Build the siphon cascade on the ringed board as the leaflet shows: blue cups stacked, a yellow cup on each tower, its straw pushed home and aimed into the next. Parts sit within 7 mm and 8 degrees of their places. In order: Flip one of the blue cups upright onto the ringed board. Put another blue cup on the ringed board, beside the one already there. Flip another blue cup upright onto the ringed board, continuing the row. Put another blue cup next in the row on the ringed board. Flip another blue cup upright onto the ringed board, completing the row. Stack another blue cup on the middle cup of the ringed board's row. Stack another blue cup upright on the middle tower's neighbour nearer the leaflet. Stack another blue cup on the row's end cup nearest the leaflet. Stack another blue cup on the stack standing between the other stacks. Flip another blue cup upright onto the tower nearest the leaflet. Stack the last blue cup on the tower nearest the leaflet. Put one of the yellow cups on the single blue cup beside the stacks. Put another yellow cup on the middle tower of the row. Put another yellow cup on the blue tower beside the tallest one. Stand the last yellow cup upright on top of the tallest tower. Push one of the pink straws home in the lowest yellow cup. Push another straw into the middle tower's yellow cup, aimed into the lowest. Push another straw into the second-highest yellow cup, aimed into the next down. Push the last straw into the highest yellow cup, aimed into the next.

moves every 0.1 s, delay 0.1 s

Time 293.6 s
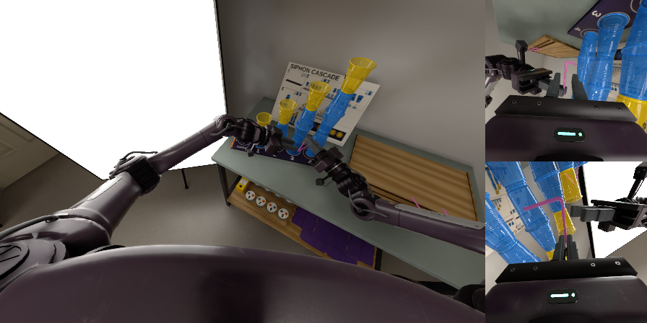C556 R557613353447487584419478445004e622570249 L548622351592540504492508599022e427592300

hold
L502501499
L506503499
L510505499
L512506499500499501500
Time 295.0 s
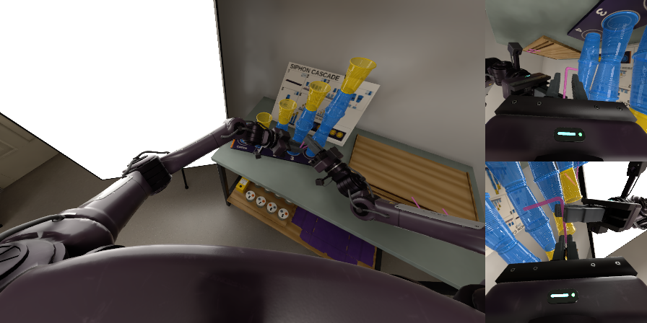C556 R557613353447487584419478445004e622570249 L556626351591541505491508599022e434592300

hold
hold
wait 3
R499499499501500500517
hold
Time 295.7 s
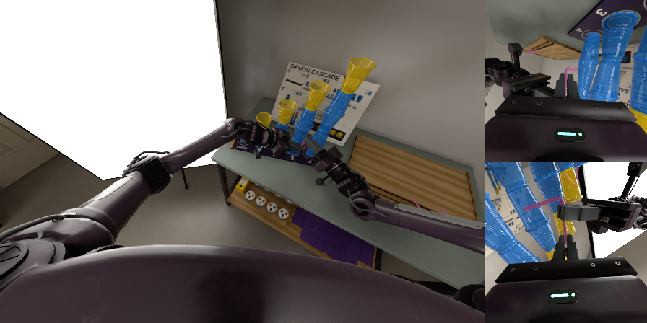C556 R557613353447487584419478445004e622570249 L556626351591541505492508599003e434592300

L499499499500500499500
hold
hold
hold
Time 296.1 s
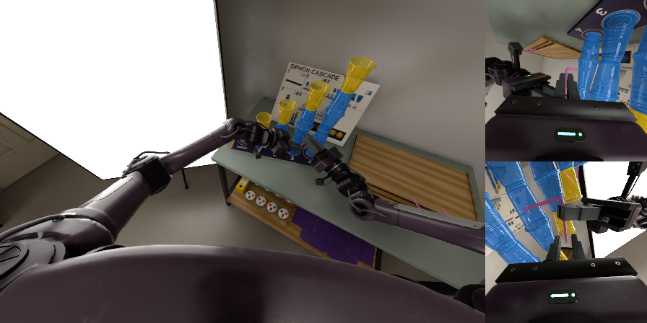C556 R557613353447486583419478445021e622570249 L556626352591540505492508599003e434592300

R500499498 L498498499503501500500
R501499496 L496497500507503500500
R504500490500500499500 L493494501515505501500
R508502483500500498500 L490491501525509501500
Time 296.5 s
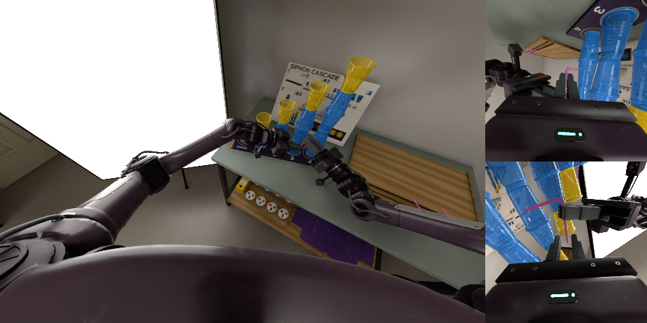C556 R557613353447486583419478445021e622570248 L555626352591540505494503600003e433592300

R509501483504503489500 L486489502532512501500
R506500490511508474500e504490494 L483487505536513501500
R501499497515510464500e503490498 L481486508539513502500
R498497501515510460500 L479485510539513502500
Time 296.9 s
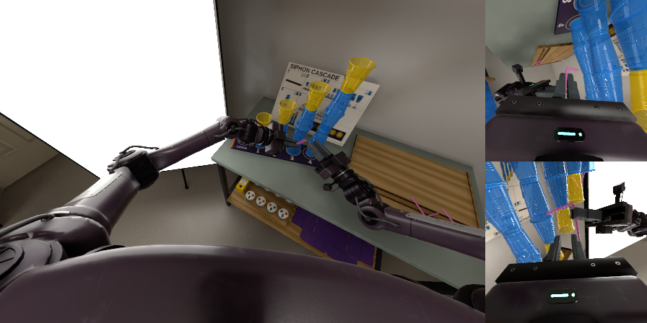C556 R561614347449490586414499449021e624566244 L550622354592539508510458590003e426588302

R496495503513509459500 L477484511539513503500e480478506
R493491506513508458500 L476483512539513504500
R490488509512507458540 L476482514539513504500
R487485512510506458540 L476482514538513504500
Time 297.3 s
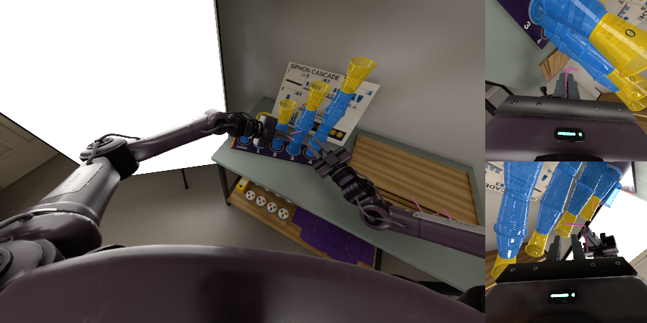C556 R560611349459500591427560467021e626562242 L541615359592537513528416547003e416578304

R485482515509504457540 L475482515539513505500
R483480516509503456540e497494517 L475482515539512505500
R481478517508502456540 L475482516539512505500
R480478518506501456540 L476483516538512506500
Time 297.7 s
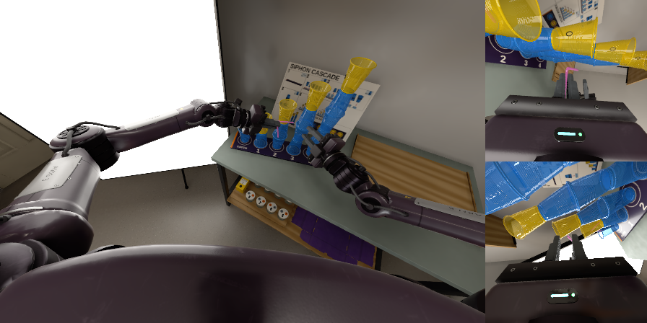C556 R554604356469510594479596482030e625560246 L530607366592535516538408486003e409569304

R481480517505500455533 L477483517539512506500
R483481516504499455500e492490526 L478484517539512506500
R485484514502498455500e490486529 L479485518539511507500
R488487513501497456500e489485528 L483486519539511508500
